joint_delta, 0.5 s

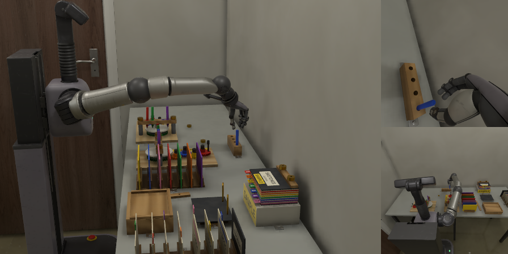R joints 112 24 51 41 140 53 154, 694 -175 120, 0 -1 -100, 87 49 0, 25, tips 13 21 105, 20 58 105, 6 58 105, -8 33 55. Torso joints 600. Base. Camera 302 -1838 655, 12 95 -30, 99 -13 -1

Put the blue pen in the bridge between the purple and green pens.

R495503498512497486504490t500506500i500495500m500495500r500500500
